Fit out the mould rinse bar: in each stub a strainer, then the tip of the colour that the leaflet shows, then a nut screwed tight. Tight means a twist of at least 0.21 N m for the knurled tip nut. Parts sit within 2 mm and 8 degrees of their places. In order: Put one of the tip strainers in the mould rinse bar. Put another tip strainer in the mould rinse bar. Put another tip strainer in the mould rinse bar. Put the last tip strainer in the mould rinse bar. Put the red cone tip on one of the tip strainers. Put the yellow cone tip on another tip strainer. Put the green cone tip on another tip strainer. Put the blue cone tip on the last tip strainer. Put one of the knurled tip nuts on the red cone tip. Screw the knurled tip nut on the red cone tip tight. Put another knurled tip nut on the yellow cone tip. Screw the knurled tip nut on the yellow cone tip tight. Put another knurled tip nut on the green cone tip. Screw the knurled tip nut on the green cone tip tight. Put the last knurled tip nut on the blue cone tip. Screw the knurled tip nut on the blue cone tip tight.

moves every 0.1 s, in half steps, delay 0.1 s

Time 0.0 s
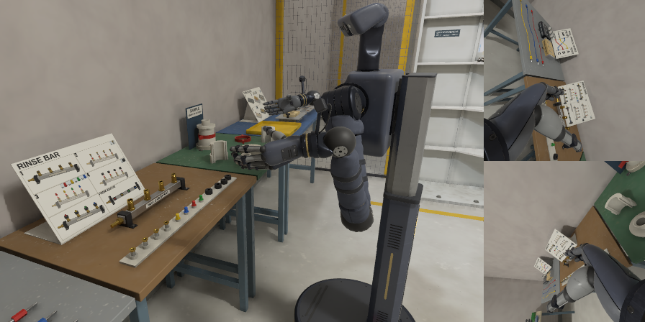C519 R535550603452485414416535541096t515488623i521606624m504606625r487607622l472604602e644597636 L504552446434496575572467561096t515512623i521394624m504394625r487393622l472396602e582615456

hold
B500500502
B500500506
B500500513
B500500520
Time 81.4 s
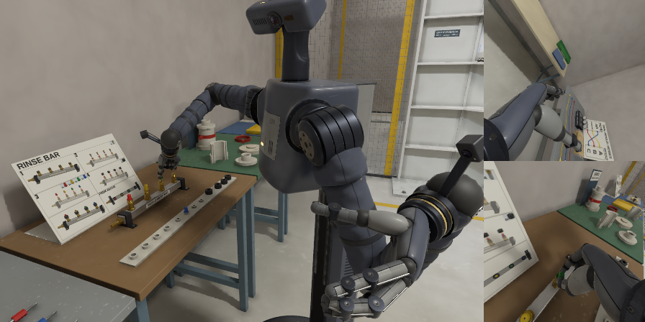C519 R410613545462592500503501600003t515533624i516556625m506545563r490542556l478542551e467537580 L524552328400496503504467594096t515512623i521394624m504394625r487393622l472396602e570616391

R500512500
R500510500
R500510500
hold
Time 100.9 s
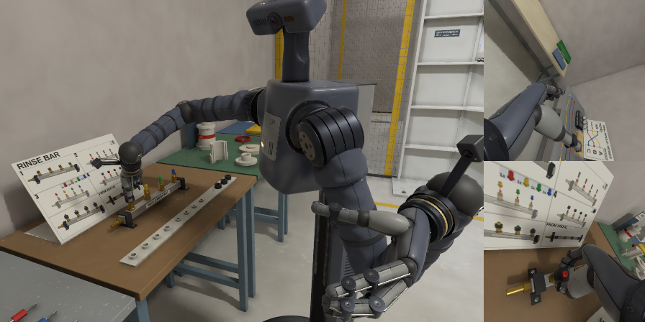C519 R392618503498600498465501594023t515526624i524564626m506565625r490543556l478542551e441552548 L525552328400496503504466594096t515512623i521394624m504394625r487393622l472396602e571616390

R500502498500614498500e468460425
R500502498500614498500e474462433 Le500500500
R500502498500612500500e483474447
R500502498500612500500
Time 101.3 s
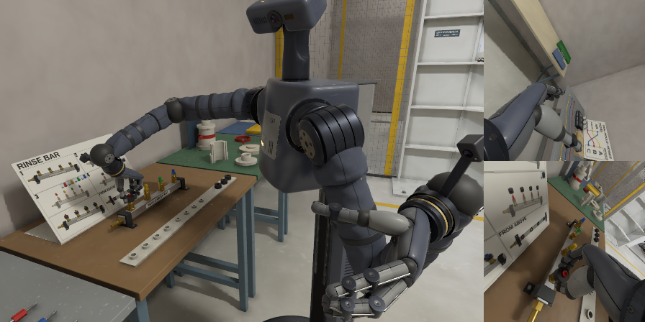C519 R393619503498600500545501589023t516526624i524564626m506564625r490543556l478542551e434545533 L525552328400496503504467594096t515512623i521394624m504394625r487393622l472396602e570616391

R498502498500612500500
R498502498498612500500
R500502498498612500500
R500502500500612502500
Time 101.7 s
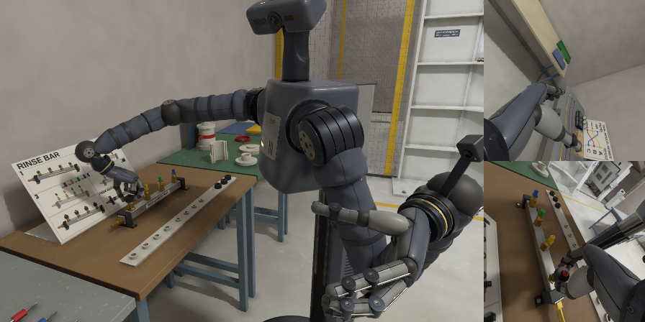C519 R393619503498600502596501528023t516526624i524564626m506564625r490543556l478542551e433548529 L525552328400496503504467594096t515512623i521394624m504394625r487393622l472396602e570616391

R500502500500612502500t502523493m500492497
R500502500498612502500
R500504500498612500500
R500502500498612500500
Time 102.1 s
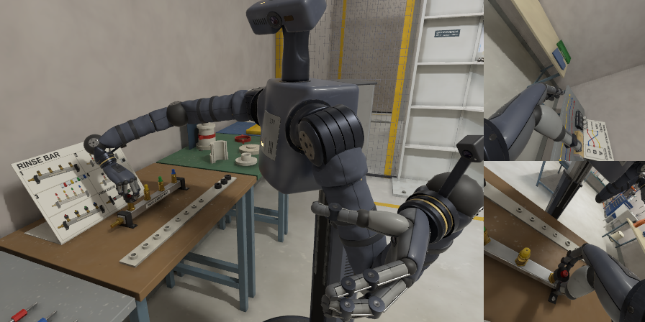C519 R393619502500600503586502449023t516526624i524564626m507564625r490543556l478542551e437550541 L525552328400496503505467594096t515512623i521394624m504394625r487393622l472396602e570616391

R500502500500612502500
R500502500500608502500
R500502500498574502500
R500502500498532502500
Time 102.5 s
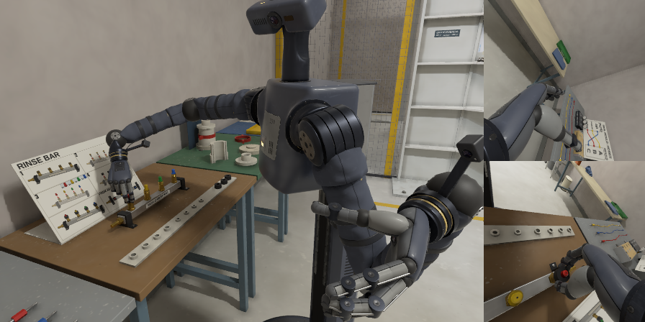C519 R392619502502600502522502403023t515526624i524564626m507564625r490543556l478542551e448549561 L525552328400496503505467594096t515512623i521394624m504394625r487393622l472396602e570616391

hold
hold
R500502500500496500500t503520495i498489497m499493498
R500502500500490500500t501508498i499495499m500497499
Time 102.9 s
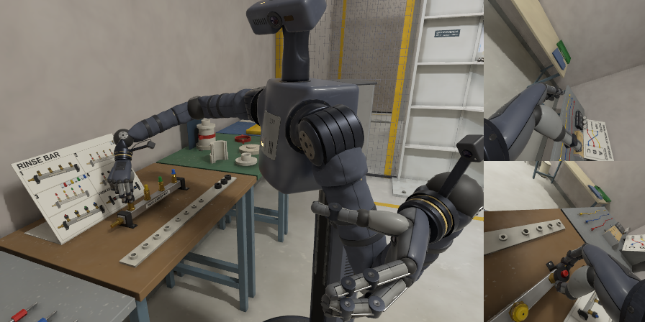C519 R392619502502600501508501400023t515526624i524564626m507565625r490543556l478542551e451549564 L525552328400496503504467594096t515512623i521394624m504394625r487393622l472396602e570616391

R500502498500478500500t500499500i500501500m500501500
R502502498500460502500t500498500i500502500m501502500
R502502500500432500500t499498500i500503500m500503500
R500502500502408500500t499497500i500504500m500504500
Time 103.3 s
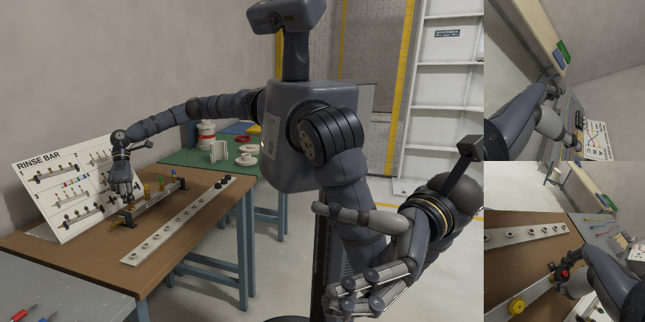C519 R393619502502600501524501403027t515523625i524566626m507566625r490543556l478542551e448550561 L525552328400496503504467594096t515512623i521394624m504394625r487393622l472396602e570616391

R498500498500396500500i500505500m500504500r500498504l501498502
R500498498500394500500t500499500m500503500r500499503l500499503
R502496500502394500500t500501500r500498507l500498505
R502496500502392500500r500499504l500499504
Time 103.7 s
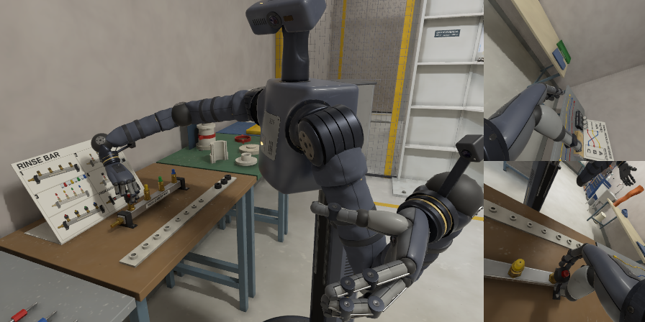C519 R393619502500600501581501442035t515521625i524571626m507571625r490542558l478541553e439552544 L524552328400496503504466594096t515512623i521394624m504394625r487393622l472396602e570616391

R500498500502392500500i499500500r500500504l500500503e476482433
R498498502502394500500r500500502l501500502
R500498502502394498500r500500502
R500500500502394498500r500500502l501500501e495466485
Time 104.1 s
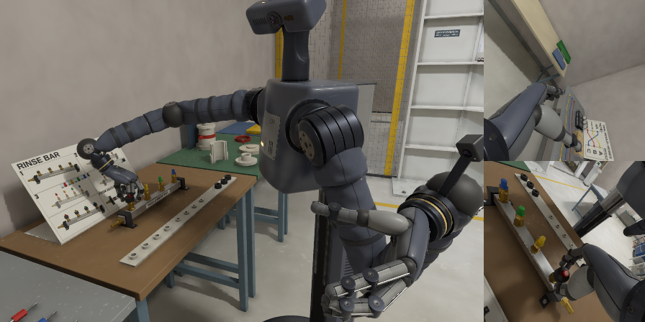C519 R393619503498600501599502516034t515522625i524572626m507571625r490541564l478540558e434549530 L524552328400496503504467594096t515512623i521394624m504394625r487393622l472396602e570616391

R500500502502394500500r500500502l500500501
R500498502500394500500r500499501
R500498502500396500500
R500500502500396500500
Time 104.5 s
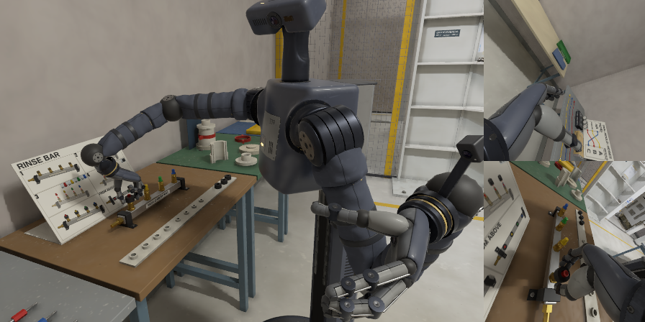C519 R393619503498600500558501581034t515522625i523571626m507571625r490541566l478540559e433542530 L524552327400496503504466594096t515512623i521394624m504394625r487393622l472396602e571616391

R500500502500396500500
R500500500500396500500
R500498500500396500500
R500500500500396500500
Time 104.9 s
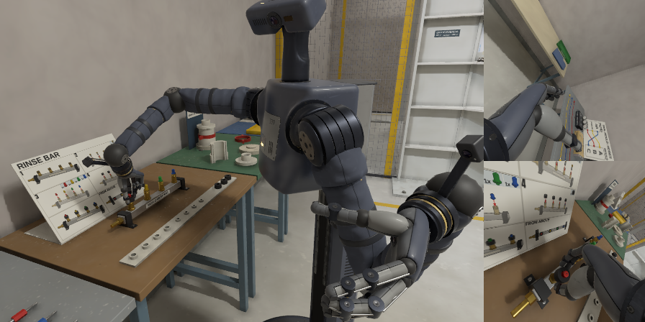C519 R392619503498600498485501599034t515522625i523571626m507571625r490540566l478539559e436536539 L524552328400496503505467594096t515512623i521394624m504394625r487393622l472396602e571616391

R498500500500396500500
R498500500500396500500
R500500500500396500500e551502583
R500500500500396500500e557518583
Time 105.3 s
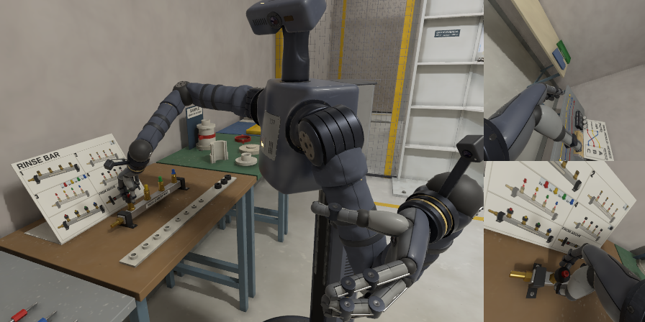C519 R392619503500600498420501560034t515522625i523571626m507571625r490540566l478539559e443533553 L524552328400496503505467594096t515512623i521394624m504394625r487393622l472396602e570616391

R500500502498396500500
R498500502498398500500
R498498502498412500500
R498500502498428500500
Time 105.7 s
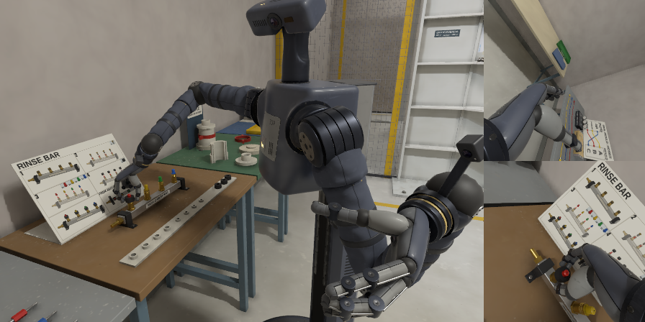C519 R393619502502600499401502488034t515522625i523571626m507571625r490540566l478539559e454534568 L525552328400496503505467594096t515512623i521394624m504394625r487393622l472396602e571616390

R498500500498436500500e505478503
R496500501498456502500
R496498501
R500500502500496500500
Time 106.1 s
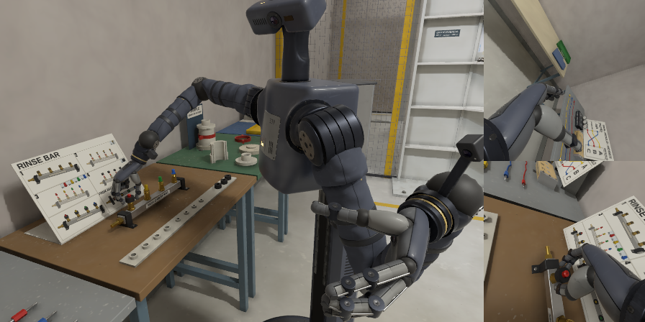C519 R392619502502600499416501445034t515522625i523571626m507571625r490540566l478539559e456531570 L524552328400496503505467594096t515512623i521394624m504394625r487393622l472396602e570616391

hold
hold
R500500500500504500500t500503500i500497500m500499501
R500500500500508500500t500506500i500493500m500496501
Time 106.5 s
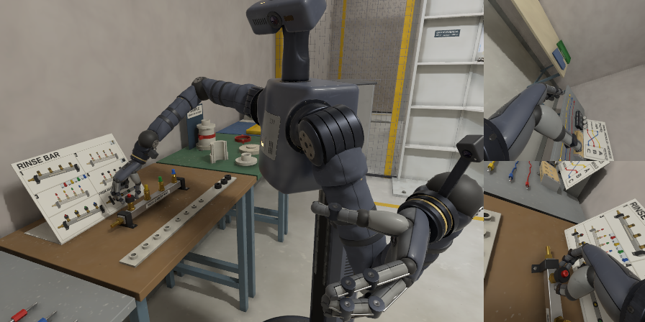C519 R392619503502600499417501444034t515522625i523571626m507571625r490540566l478539559e456531570 L525552328400496503504467594096t515512623i521394624m504394625r487393622l472396602e570616391

R500500500500508500500t500506500m500495500e502514502
R500500500500508500500t500500499i500493500m500494500e503516505
R500500500500508500500t501500499i500498499m500494499e503518505
R500500500500512500500t501503499i500497499m500499499e502514502
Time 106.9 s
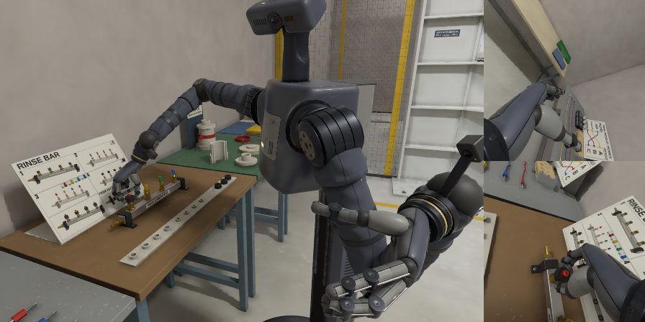C519 R392619502502600499414501448027t514524625i524566626m507567626r490540566l478539559e457533571 L525552328400496503504467594096t515512623i521394624m504394625r487393622l472396602e571616391

R502502500500528500500t502513498i499494498m499497498r500500499
R502500500500550500500t502520495i499490497m499494497r500500497l501500497e496526499
R500500500500578500500m499492497
R500500502500600500500t503520495i498489497m500491497r500500497
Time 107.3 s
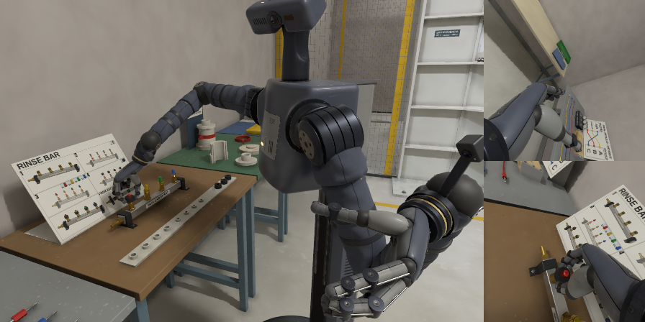C519 R392619502502600499406501467025t514526624i524565626m506566625r490540565l479540558e457537571 L525552328400496503504467594096t515512623i521394624m504394625r487393622l472396602e570616391

R500500500500610502500t503520495i498488497r500500497l501500498
R500500500502612500500t503522493i498487496m500490496l500500498
R500500500502612500500r500500497l500500498
R500500500500612500500l500500498e445512416
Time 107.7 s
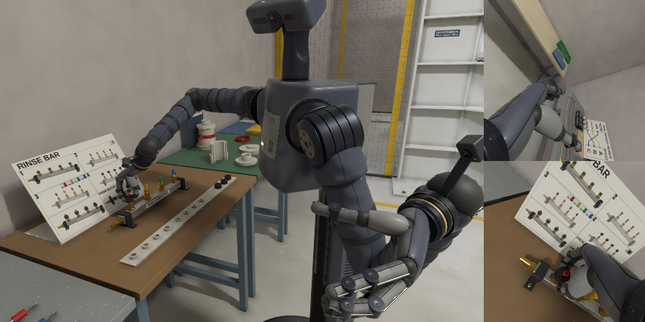C519 R392619503500600497409501542024t514526624i525564626m506565625r490540561l479540555e448541562 L525552328400496503504467594096t515512623i521394624m504394625r487393622l472396602e570616391

R500500500500612500500t504523493i497488496r500501497l500501498 Le503502495
R500498500500612498500
R502498500500612498500e469518429
R502500500500612498500r500501499l500501499e470492425
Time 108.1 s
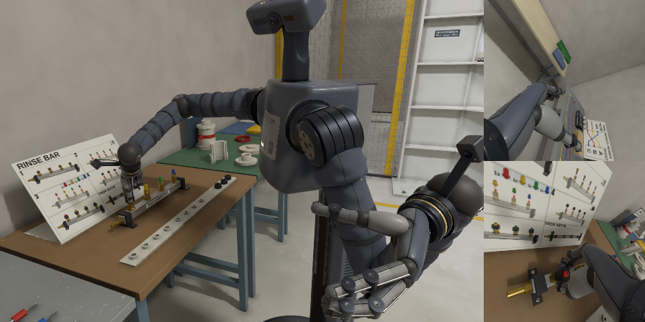C519 R392619503498600498468501595024t514526624i524564626m506565625r490541558l478540552e439545546 L525552328400496503504466594096t515512623i521394624m504394625r487393622l472396602e571616391

R502500498500612498500e473480428
R502498498500612500500e481482440
R500498498500612500500r499501499
R500500498500612500500
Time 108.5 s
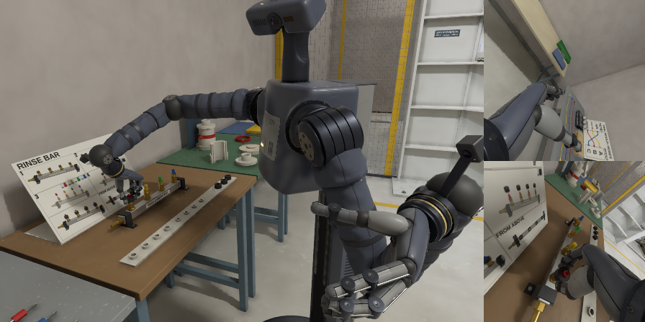C519 R393619503498600500548501588024t515526624i524565626m506565625r490541557l478541552e434543532 L524552328400496503504466594096t515512623i521394624m504394625r487393622l472396602e571616390

R502498498500610500500
R500498498500610500500
R500500498500610500500
R500500498500612502500
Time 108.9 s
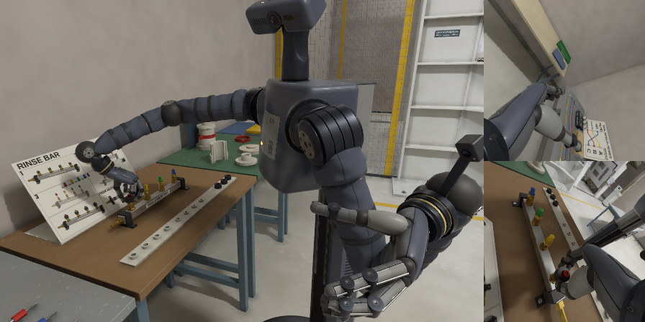C519 R393619503499600502597501524024t515526624i524565626m506565625r490542556l478542551e433548529 L524552328400496503504467594096t515512623i521394624m504394625r487393622l472396602e570616391

R500500498500612502500
R500500498498610500500
R500500500498610500500
R500500500500612500500
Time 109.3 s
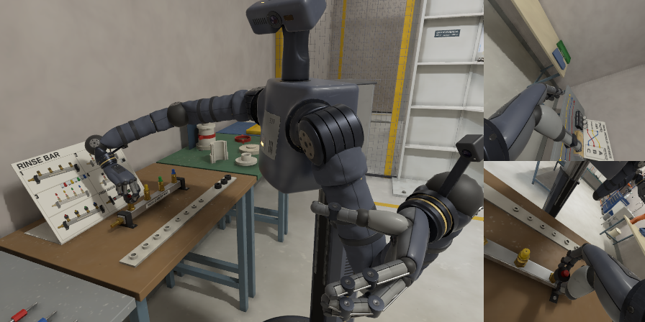C519 R393619502500600502584501446024t515526624i524565626m506565625r490542556l478542551e438551542 L524552328400496503505467594096t515512623i521394624m504394625r487393622l472396602e570616391

R500500500500612502500
R500500500500604502500
R500498498498566500500
R500498498498526500500
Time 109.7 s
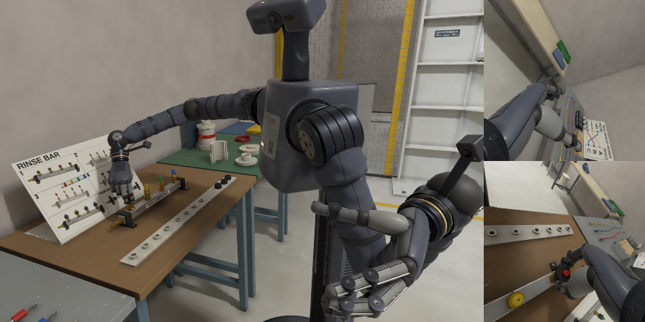C519 R392619503502600502519502402024t515526624i524565626m506565625r490542556l478542551e449550562 L525552328400496503505467594096t515512623i521394624m504394625r487393622l472396602e570616391

hold
hold
R500498498500494500500t502517495i498490497m500493497
R500500498500490500500t501506499i499497499m500498499
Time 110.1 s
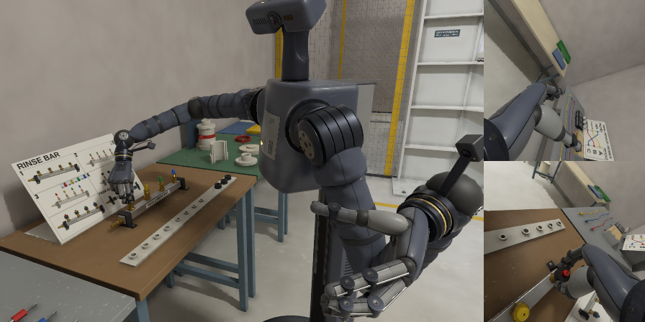C519 R392619503502600501508501400024t514526624i524565626m506565625r490542556l478542551e451549564 L524552328400496503504467594096t515512623i521394624m504394625r487393622l472396602e570616391

R500500498500476500500t500499500i500501500m500501500
R500498498502460500500t499498500i500502500m500502500
R500500500502432500500t499498500i500503500m500504500
R500500500500408500500t499497500i500505500m500504500e448502421
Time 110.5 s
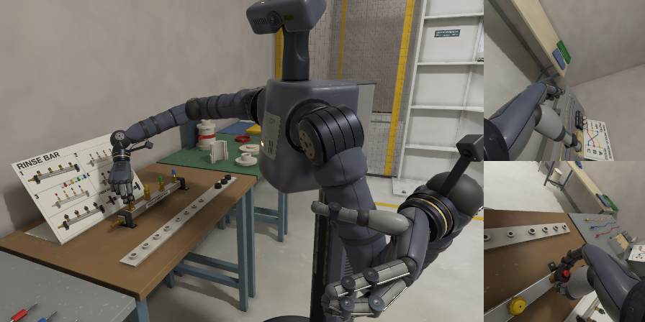C519 R393619502502600501524501403028t515523625i524566626m506566625r490542556l478542551e448550560 L525552328400496503504467594096t515512623i521394624m504394625r487393622l472396602e570616391

R500502500500396500500
R500500500500394500500i500503500r500500501l500500501
R502498500502392500500t500501500m500501500r500500503
R502498502502392500500r500499503l501498505
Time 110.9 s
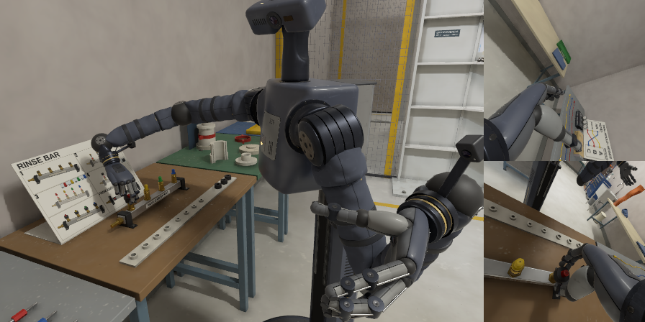C519 R392619502500600501582501442035t514521625i524571626m506570625r490542557l478542552e438551543 L524552328400496503504466594096t515512623i521394624m504394625r487393622l472396602e571616391

R502498502502394498500r500498507l500499504
R502500502502394498500r500499505l500499502
R500500502502394500500r500500504l500500502
R500498502502394500500r500500502e494470488
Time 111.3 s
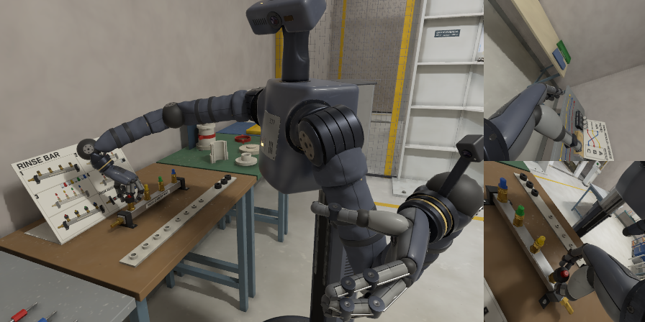C519 R393619502499600501599501516034t514522625i524572626m506571625r490540563l478540556e434550530 L524552328400496503504467594096t515512623i521394624m504394625r487393622l472396602e570616391

R499498504502394500500r500500502e495456497
R500498502502394500500l501500502
R500500502502394500500
R500500502502396500500
